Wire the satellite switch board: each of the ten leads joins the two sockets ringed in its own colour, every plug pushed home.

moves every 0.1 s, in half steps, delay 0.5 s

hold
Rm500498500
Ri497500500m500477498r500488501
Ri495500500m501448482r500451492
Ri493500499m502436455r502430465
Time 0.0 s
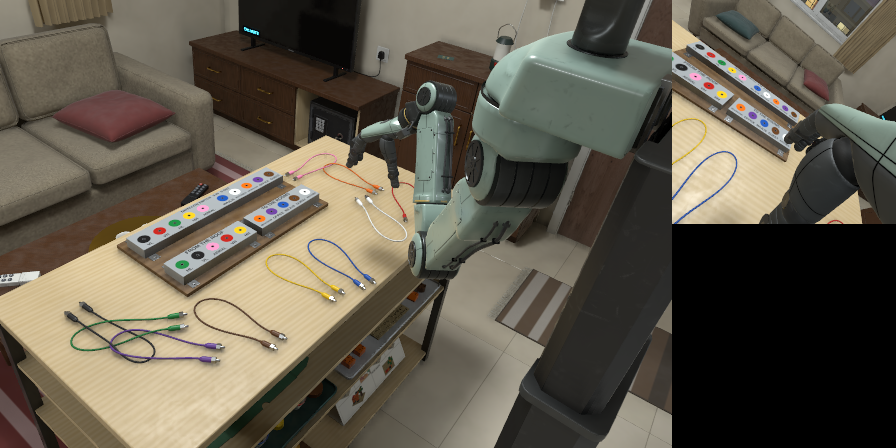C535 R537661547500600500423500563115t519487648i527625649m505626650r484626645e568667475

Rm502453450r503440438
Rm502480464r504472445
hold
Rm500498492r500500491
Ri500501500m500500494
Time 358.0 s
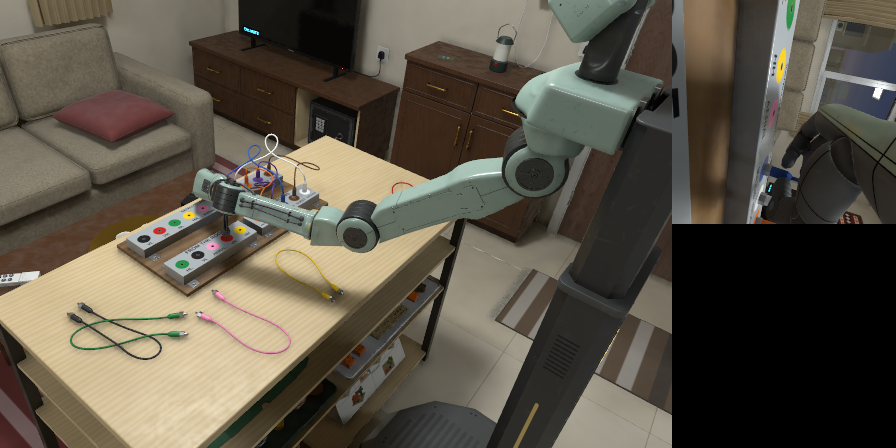C535 R434709586526547584405496532007t523537629i524574631m508553583r486549574e530673504

R482460425
R489456417
R508460424492500504500
R530470438484502505500
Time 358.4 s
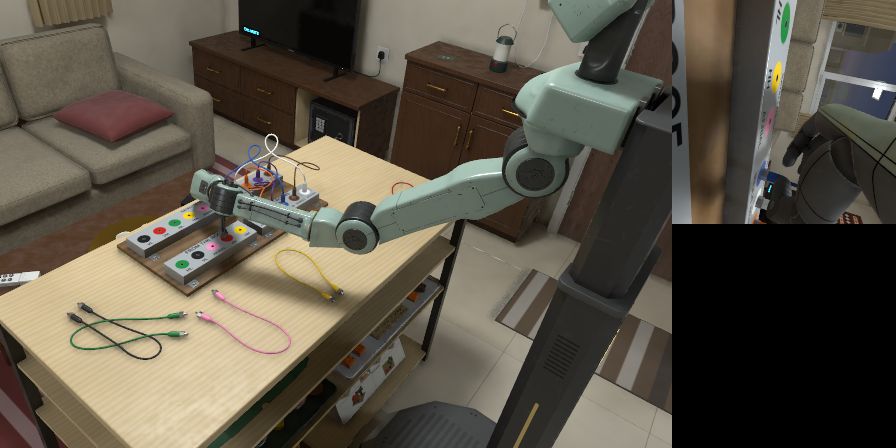C535 R433708582526547584405495532006t522538629i524575630m508552588r486549579e530673502

R545476450478502507500
R553480457474502507500
R557482457470502506500
R561480455468500506500
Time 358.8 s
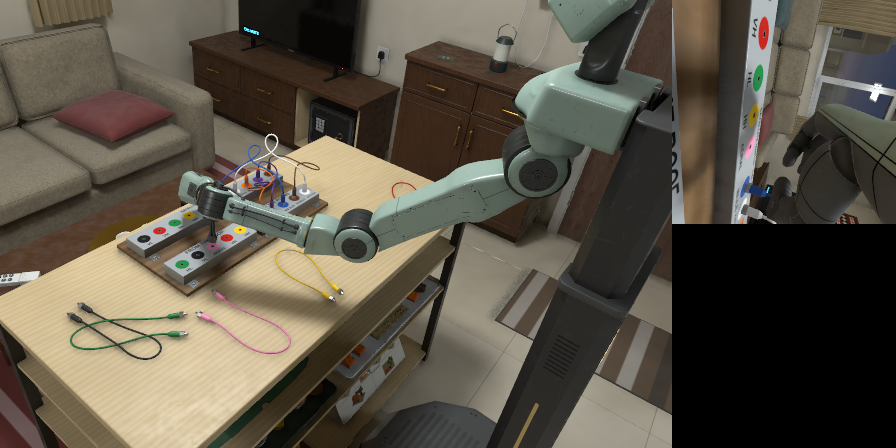C535 R429700566526547585405495531007t522538629i524575630m508552589r486548579e528674494

R565480456467498508500
R567482454465496508500
R569482452463494508500
R569486452463494508500
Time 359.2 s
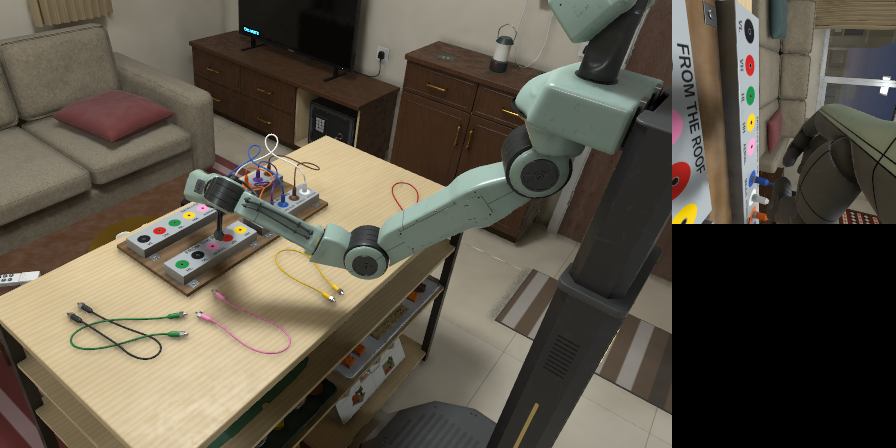C535 R438694553523561576405495532007t522538629i524575630m508552589r486548579e535682490

R569490454463494508500
R569494454464492506500
R567498454464492506500
R567502454463492508500
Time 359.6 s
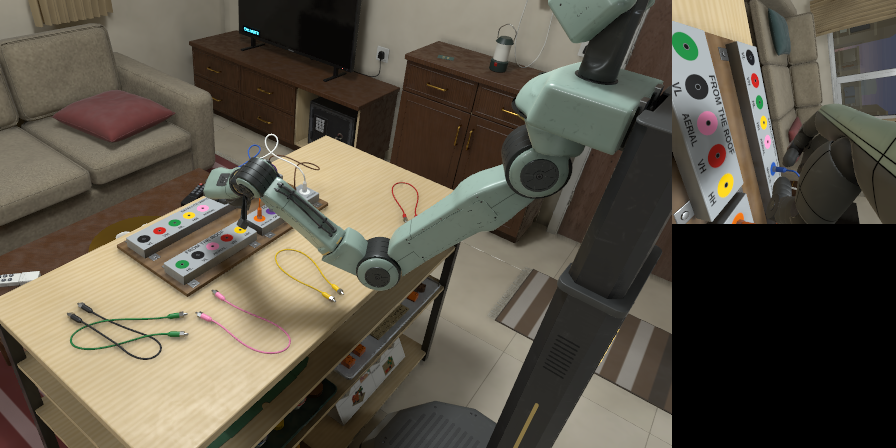C535 R451691542516579559405497530007t522538629i524575630m508552589r486548579e544689490

R567506454462492506500
R567510452462492506500
R567514454464492506500
R567518454462492504500
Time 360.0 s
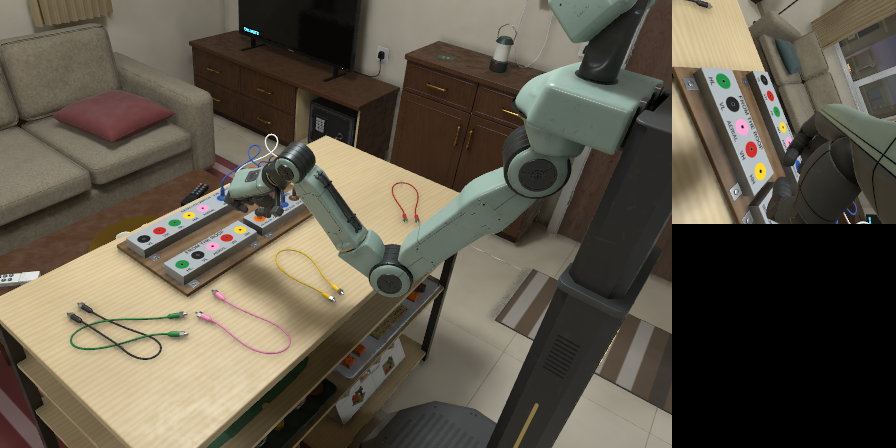C535 R466689530507592537403497525007t522538629i524575630m508552589r486548579e552695492

R567520452462492504500
R567522452462492504500
R567524452462492504500
R565526452462490502500
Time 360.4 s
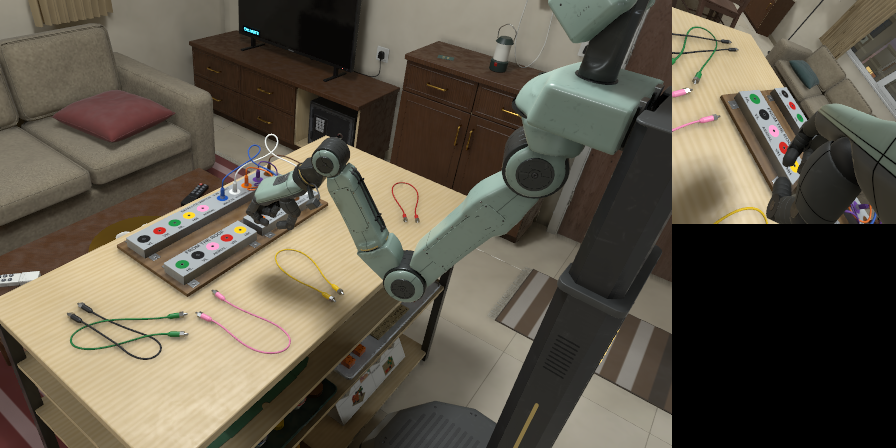C535 R480690518499599512402497519007t522538629i524575630m508552589r486548579e562700493

R565526452462492502500
R565526452462492502500
R559526455464492502500
R546520465470496500500
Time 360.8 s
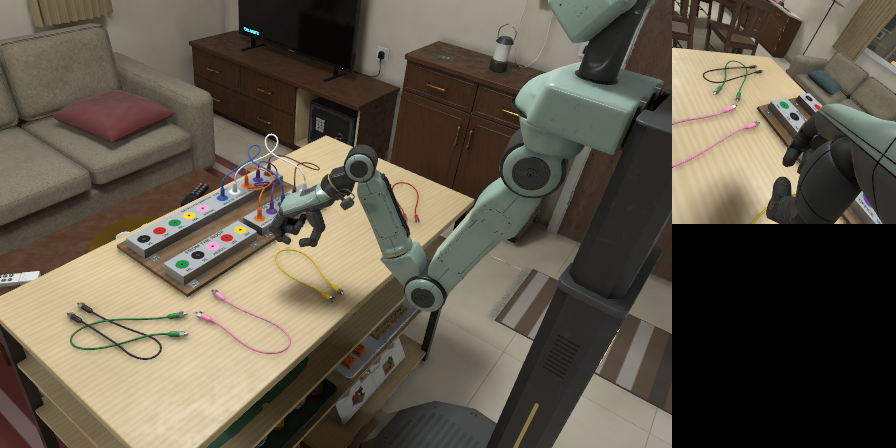C535 R494694506495599485401497513007t522538629i524575630m508552589r486548579e577706493

R531514476480498499500
R515506489490498499500
hold
hold
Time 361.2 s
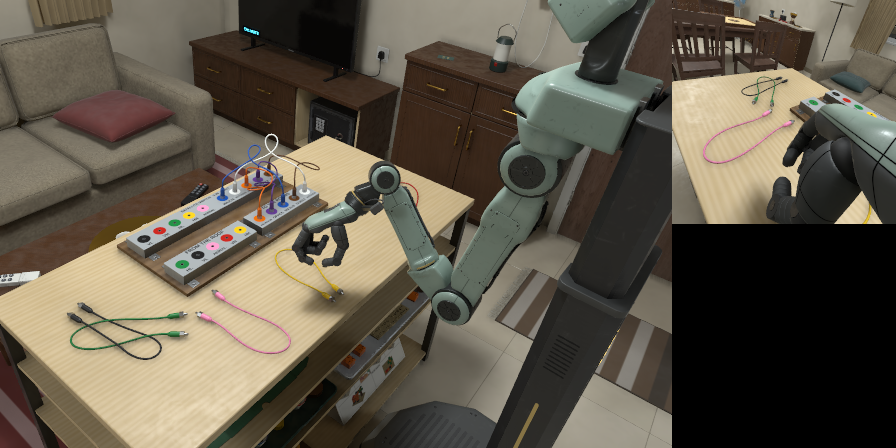C535 R509699494494591458400497507007t522538629i524575630m508552589r486548579e594710487

hold
B500500502
B499500506
B497500513
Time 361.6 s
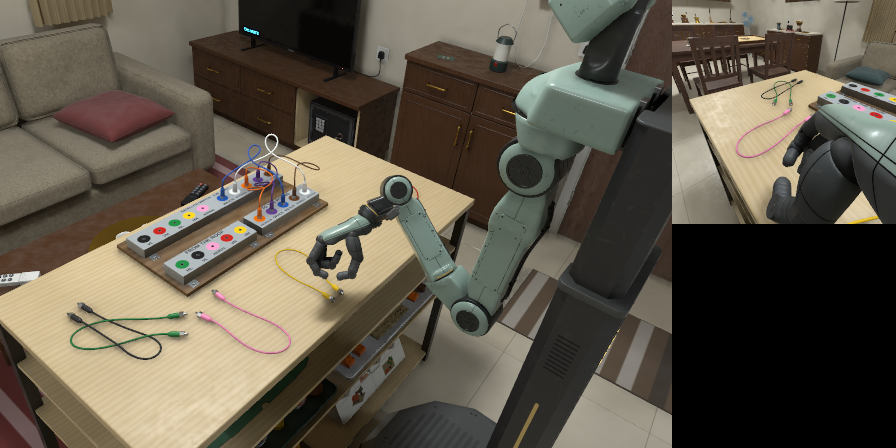C535 R516702487495583444400497505007t522538629i524575630m508552589r486548579e603711481

B496500519
B496500524
B495500530
B493500535
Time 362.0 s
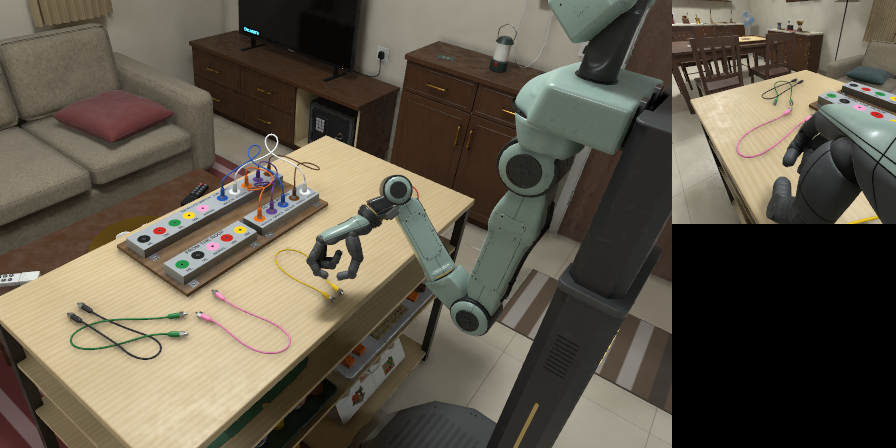C535 R516702487495583444400497504007t522538629i524575630m508552589r486548579e603711482

R500500498 B492500540
B492500545
B491500549
B490499553
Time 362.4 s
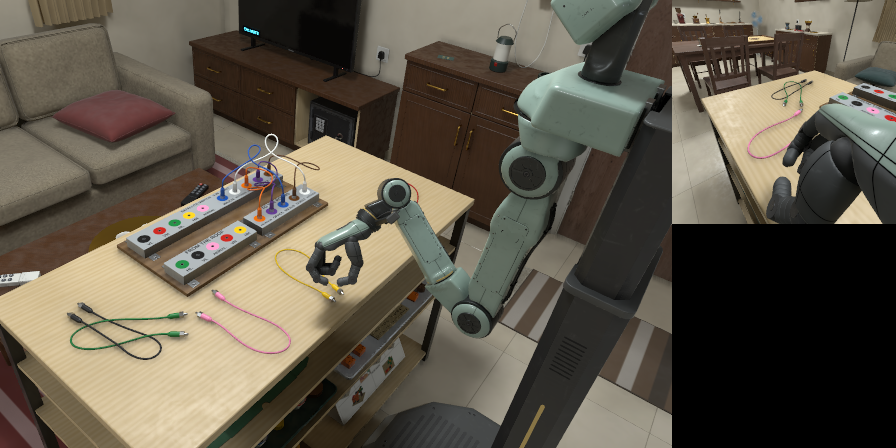C535 R516702481498583444400497499007t522538629i524575630m508552589r486548579e603711480

B489499556
B488499559
B488499562
B488499565
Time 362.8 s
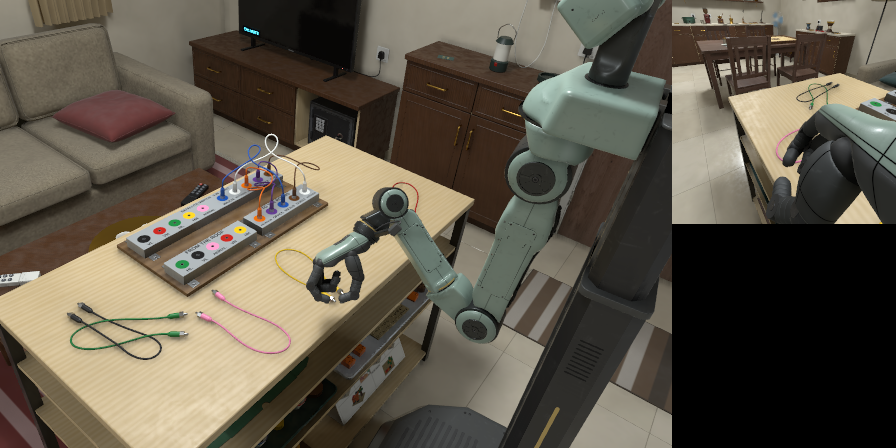C535 R518702466505583444401497487007t522538629i524575630m508552589r486548579e604711475

B488499566
B487499567
B487499568
B487499569
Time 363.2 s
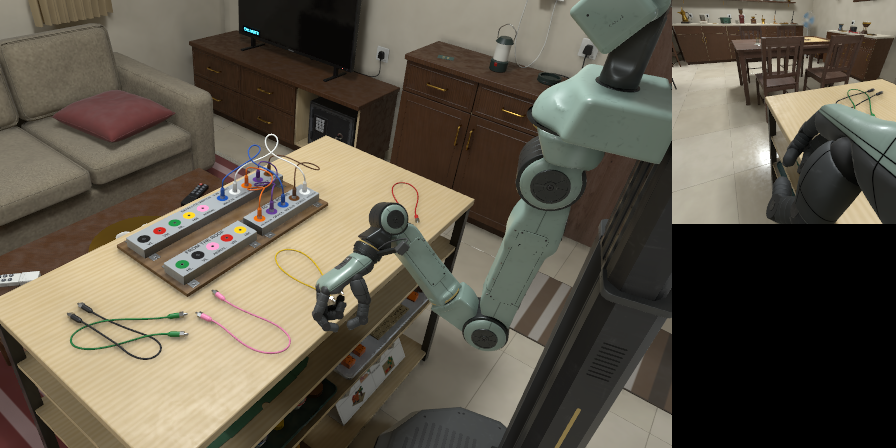C535 R523702445515583446405498470007t522538629i524575630m508552589r486548579e607711470

B487499569
R500500500 B487499568
B487499566
B488499564
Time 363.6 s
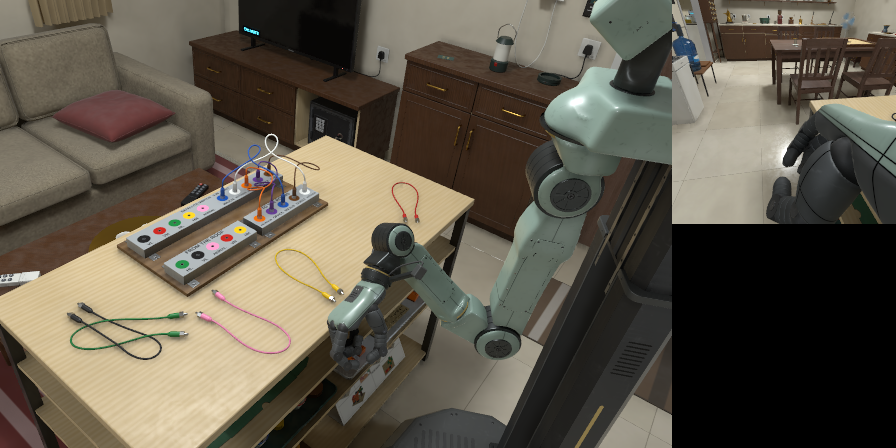C535 R534702423526583450413498451007t522538629i524575630m508552589r486548579e611711464

B488499563
B489499560
B489499557
B490499553
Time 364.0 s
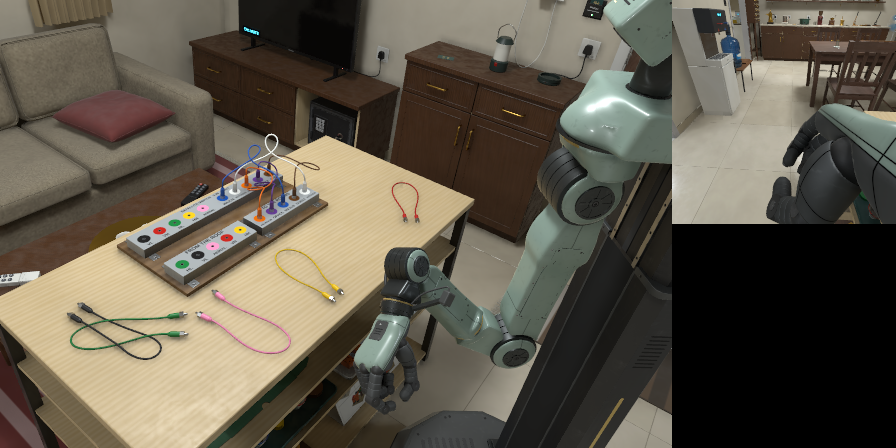C535 R551702402535583457425498434007t522538629i524575630m508552589r486548579e617711458

B491499549
B492499545
R498500500 B492499541
B493499536
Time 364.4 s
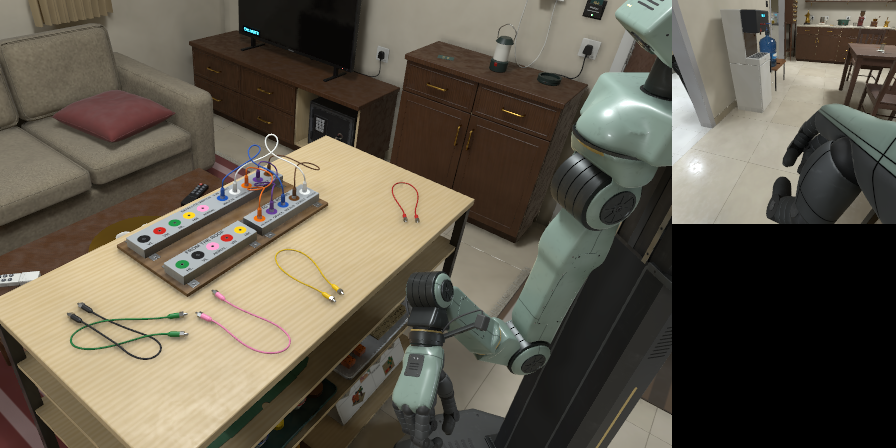C535 R569702386543583464439498421007t522538629i524575630m508552589r486548579e623711455

B494499530
B495499525
B496500520
B498500514
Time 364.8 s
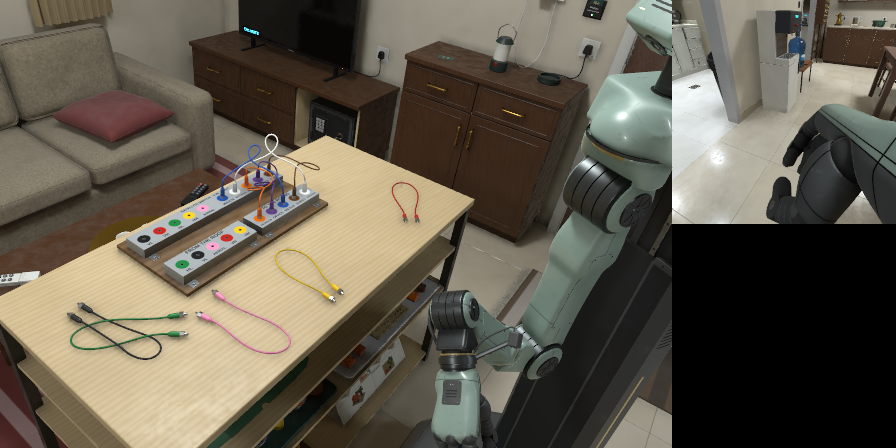C535 R585702377548583471452498412007t522538629i524575630m508552589r486548579e628711453

R498500502 B499500509
B501500505
B506500504
B515500507
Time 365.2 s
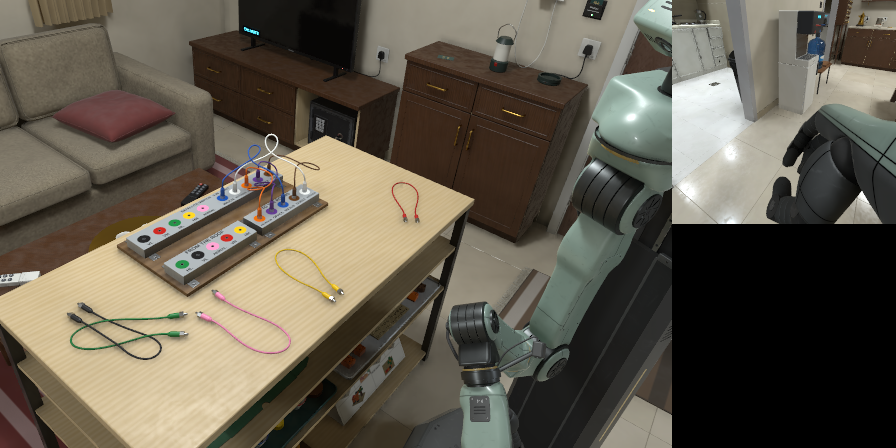C535 R596702372551583476461497408007t522538629i524575630m508552589r486548579e632711452

B524500513
B532500519
B540501524
R500500498 B547501527
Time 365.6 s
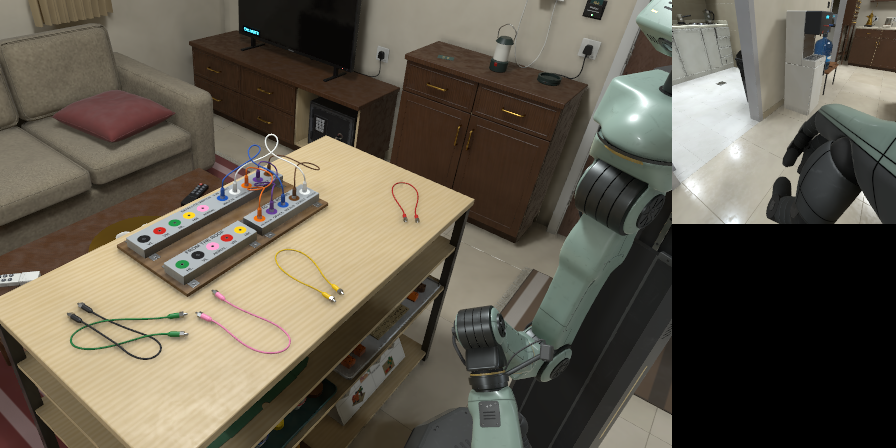C535 R599702371551583478464497407007t522538629i524575630m508552589r486548579e633711451

B552501528
B556502530
B559502532
B560502530
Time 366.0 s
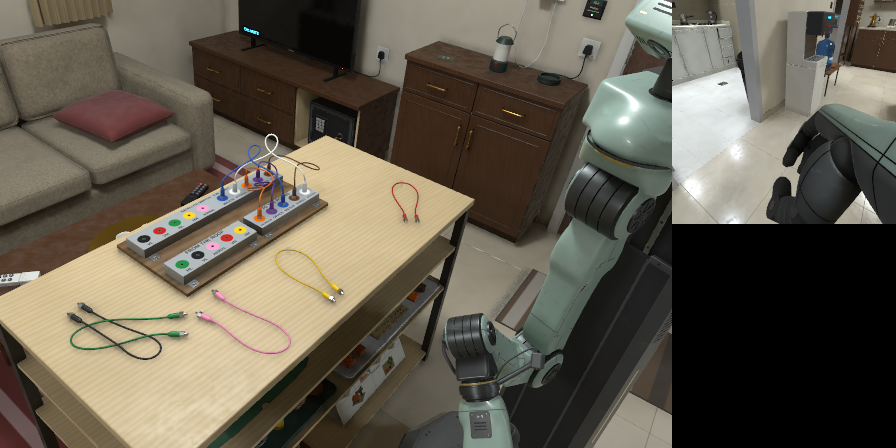C535 R594702365552583479466497406007t522538629i524575630m508552589r486548579e625711446

B559502530
B558502530
R502500500 B556502527
B551502524
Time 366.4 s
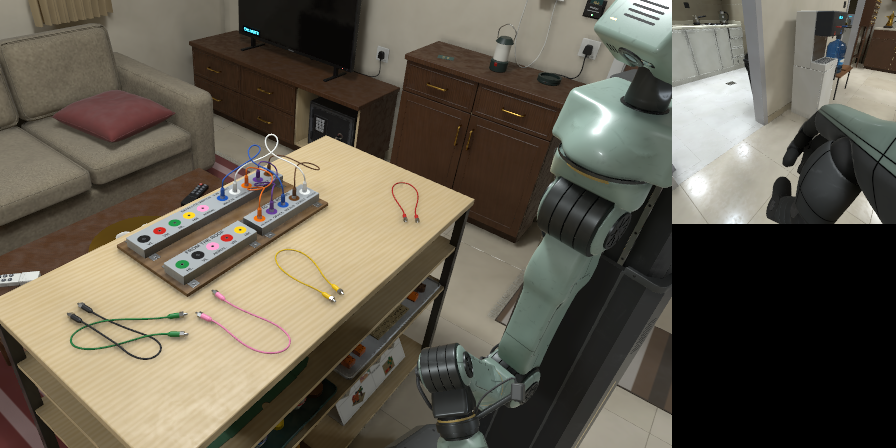C535 R583702348554583483474497403007t522538629i524575630m508552589r486548579e608711431

B545501522
B538501518
B530501515
R500498502 B522501510
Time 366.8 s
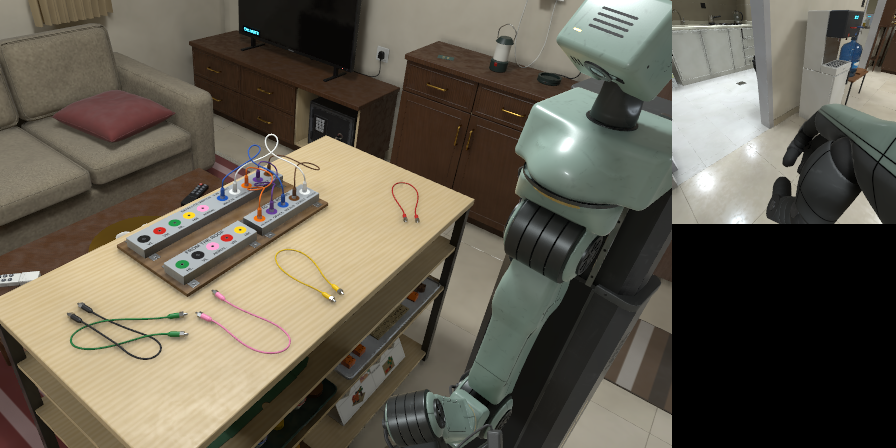C535 R573702327555583488483497401007t522538629i524575630m508552589r486548579e589711412

B513501505
B504501500
B500501496
B500501491
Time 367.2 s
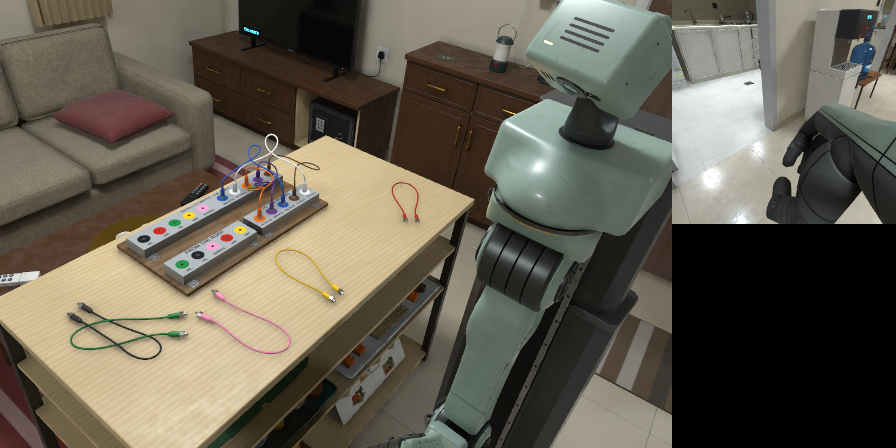C535 R566702310556583493490498401007t522538629i524575630m508552589r486548579e576711397

B501501486
B501501481
B502501476
B502501471
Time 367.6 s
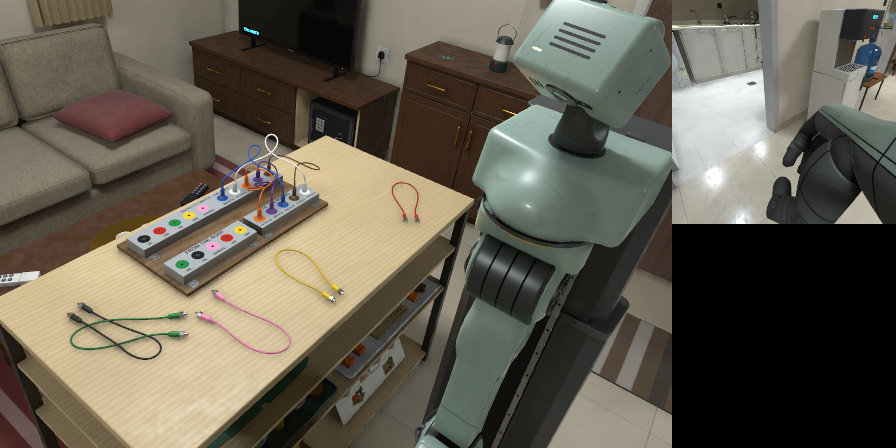C535 R563702305556583494492498400007t522538629i524575630m508552589r486548579e572711391

R500500502 B502500466
B502500462
B503500458
B504500454
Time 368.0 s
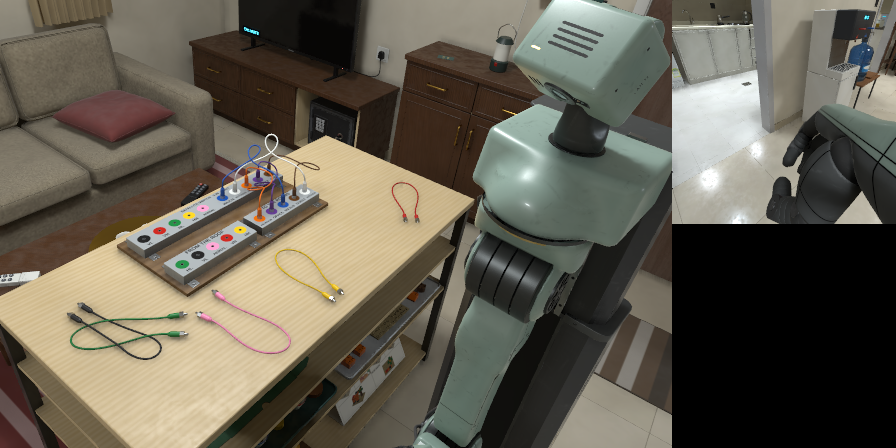C535 R559702306555583491488498401007t522538629i524575630m508552589r486548579e571711392

R498500500 B504500450
R498500500 B503500447
B504500443
B504500441
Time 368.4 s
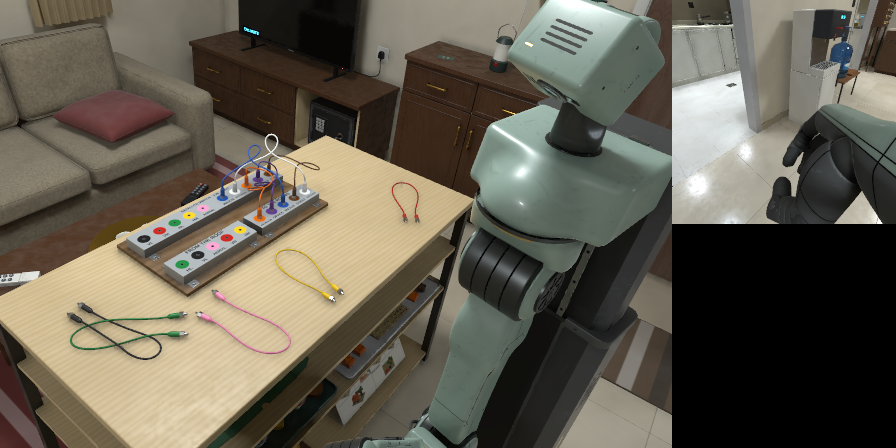C535 R548702309554583486478497402007t522538629i524575630m508552589r486548579e569711393

R500500500500502500500 B504500438
B504500436
B505500434
B505500432
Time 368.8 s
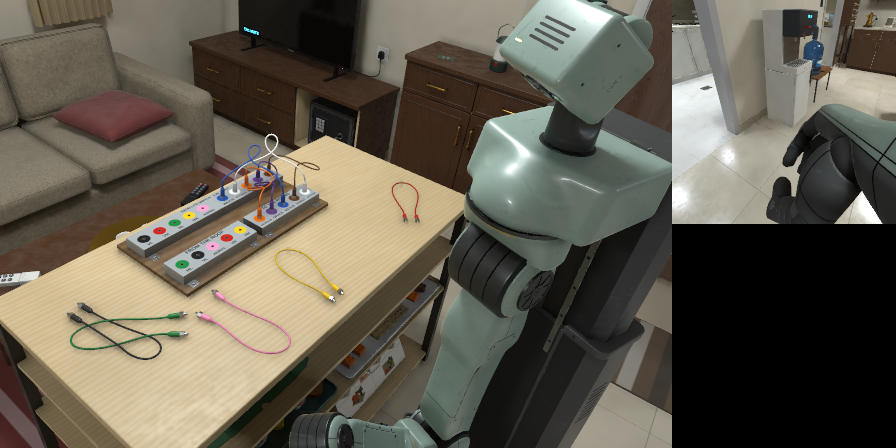C535 R532702315552583478464498407007t522538629i524575630m508552589r486548579e566711395

B505500431
B505500430
B505500429
B505500429
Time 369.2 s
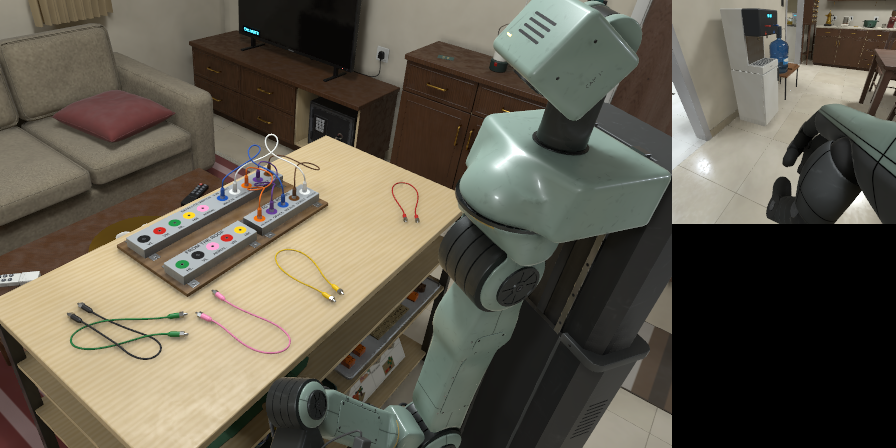C535 R514702326546583468446497416007t522538629i524575630m508552589r486548579e562711399

B505500430
B505500431
B505500432
B505500433
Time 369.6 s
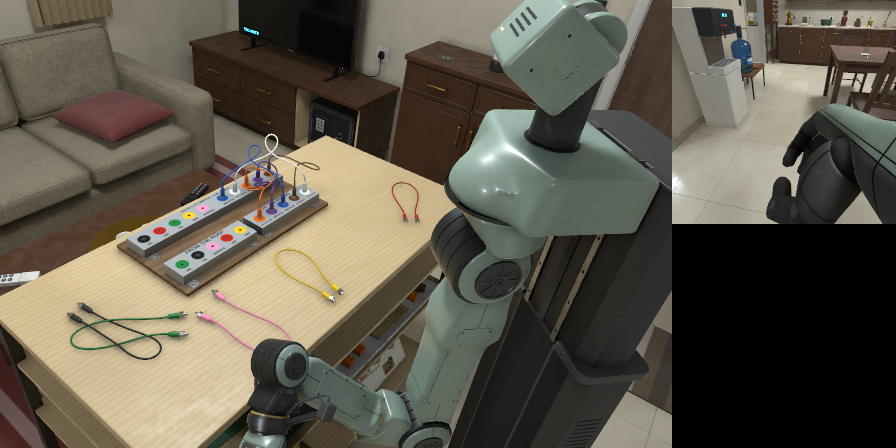C535 R497702342539583459430497429007t522538629i524575630m508552589r486548579e559711403

B505500435
B504500438
B504501441
B504501444
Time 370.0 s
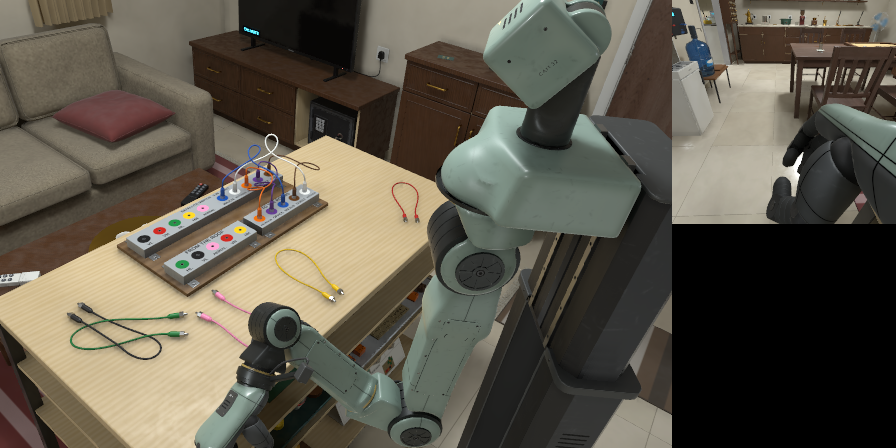C535 R483702362529583452416498445007t522538629i524575630m508552589r486548579e557711408

B504501446
B504501450
B504501454
B503501458
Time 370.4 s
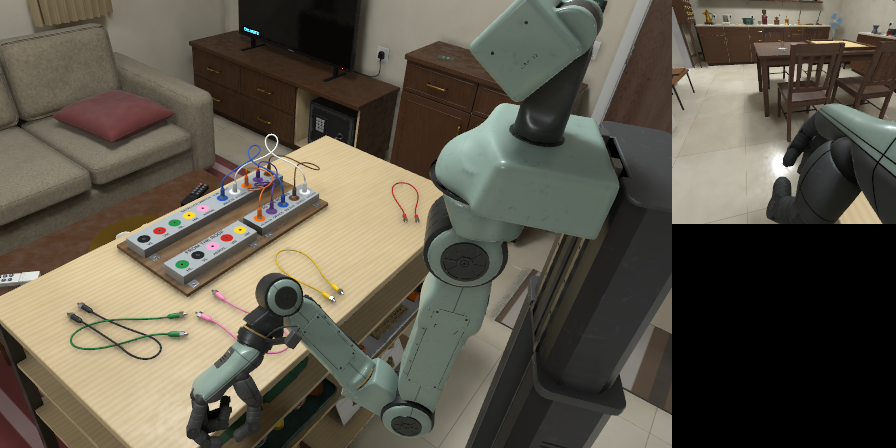C535 R474702382519583447407498463007t522538629i524575630m508552589r486548579e556711413

B502501462
B502501467
B503501472
B502501477
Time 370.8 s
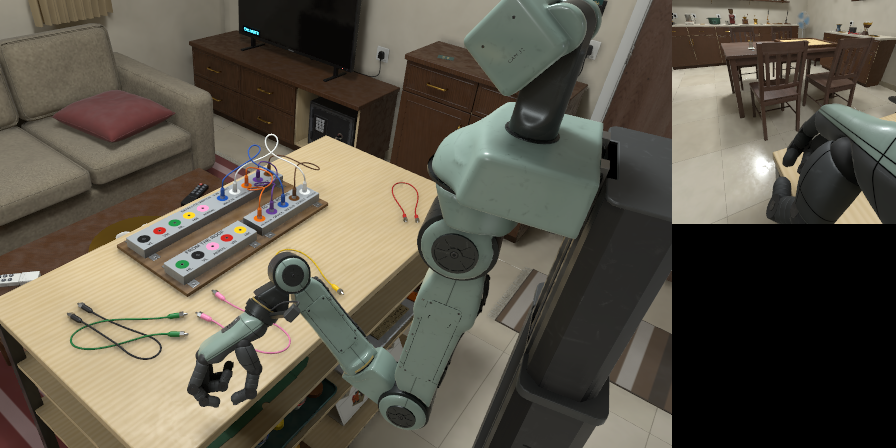C535 R470702400510583445402497479007t522538629i524575630m508552589r486548579e555711417

B502501482
R500500498500498500500 B501501487
B501501492
hold
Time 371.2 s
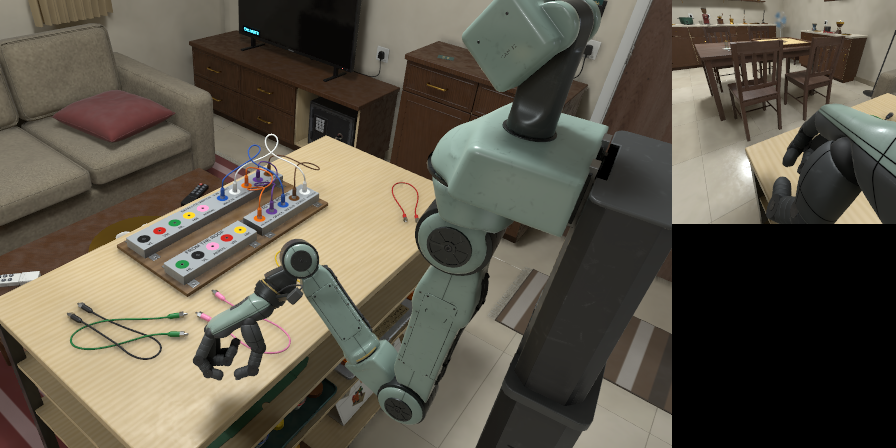C535 R469702414503583444400497491007t522538629i524575630m508552589r486548579e556711420

hold
hold
B500500500
hold
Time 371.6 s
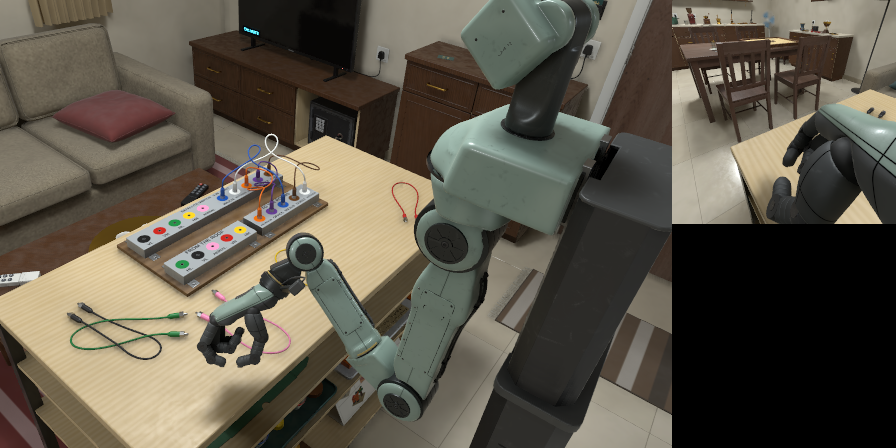C535 R469702420500583444400497496007t522538629i524575630m508552589r486548579e556711422

Re504494496
R500502500
Re512484493
Re515478491
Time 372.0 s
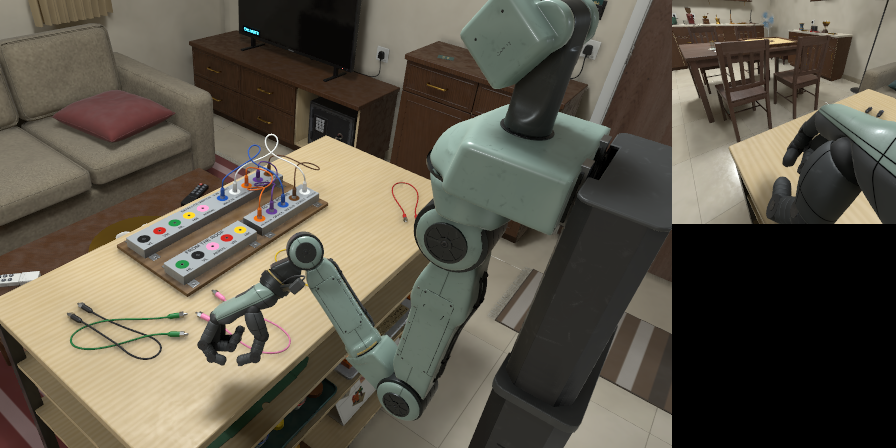C535 R469702421500583444400498496007t522538629i524575630m508552589r486548579e556711422

Re517472489
Re517472489
Re519468489
Re519466487
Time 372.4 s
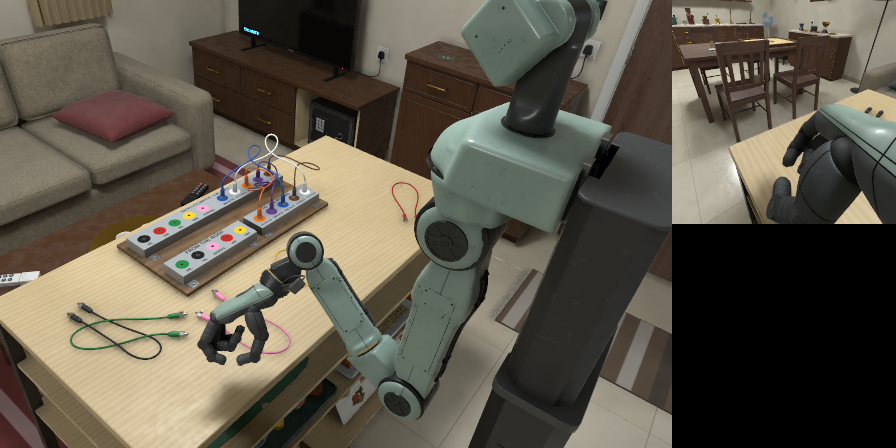C535 R469702421500583444400497496007t522538629i524575630m508552589r486548579e556710422

Re519462487
Re519460487
Re519458487
Re519458489
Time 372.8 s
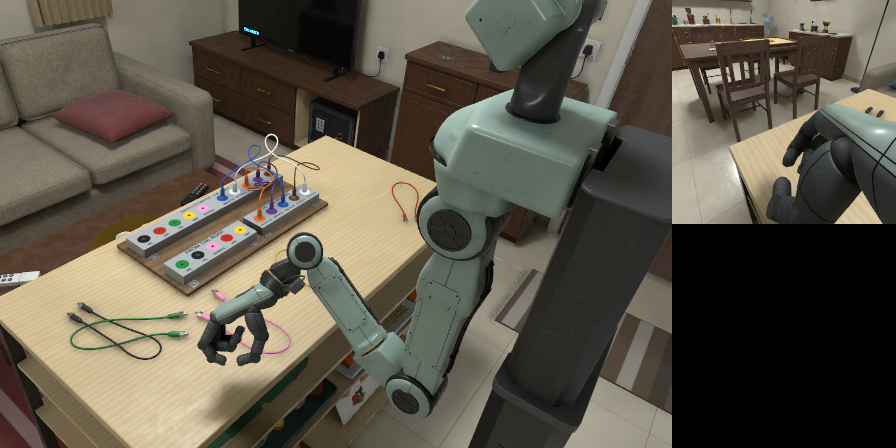C535 R469702421500583444400498496007t522538629i524575630m508552589r486548579e560705419

Re517458489
Re515458491
Re515458491
Re513458491
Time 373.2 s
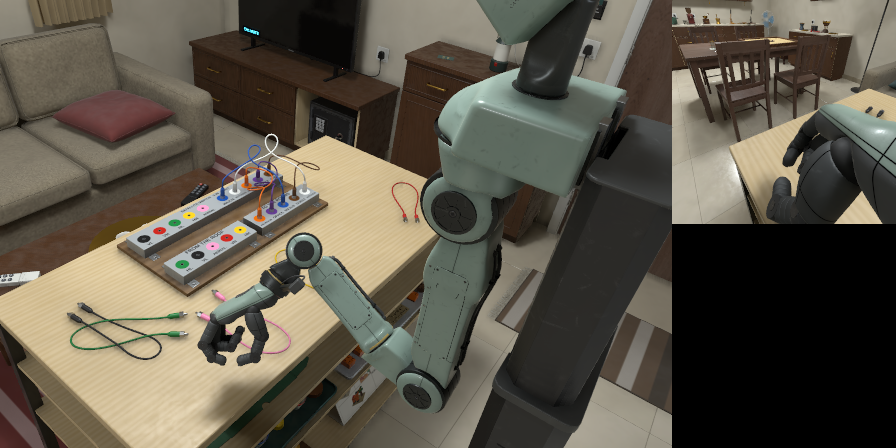C535 R469702421500583444400498496007t522538629i524575630m508552589r486548579e564697417

Re512458493
Re510458493
Re508458494
Re508458494
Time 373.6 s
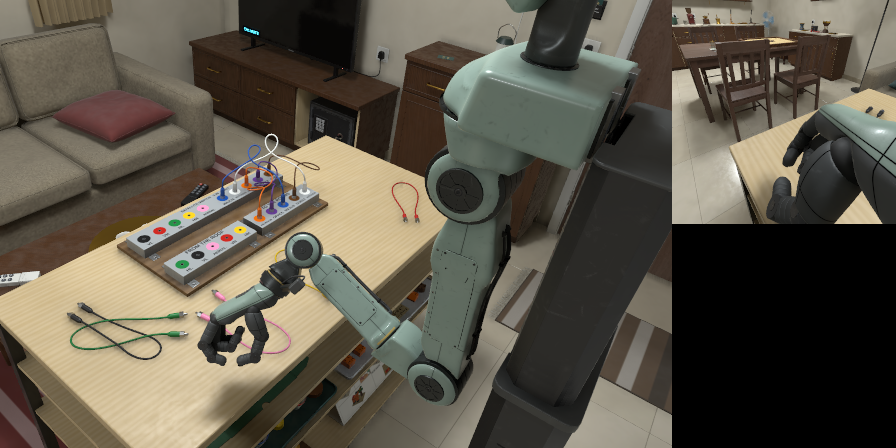C535 R469702421500583444400498496007t522538629i524575630m508552589r486548579e567687415

Re508458494
Re506460496
Re504466496
R500498500e504474498
